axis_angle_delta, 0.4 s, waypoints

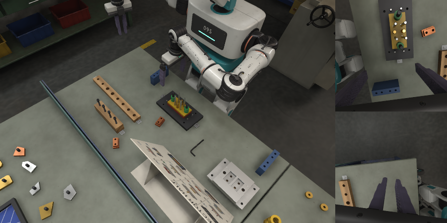R 331 -441 194, 1 0 -100, -97 26 -1, 22. L 335 -27 160, 0 -10 -100, 100 4 0, 128. Base. Camera 893 542 983, -39 -42 -82, -74 67 1

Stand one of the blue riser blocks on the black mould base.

right position: 0.0 0.0 0.0; rotation: 0.87 0.43 0.24 0.1
left position: -3.4 -13.4 -1.8; rotation: -0.96 -0.04 0.28 6.4
base: 0.0 0.0 0.0
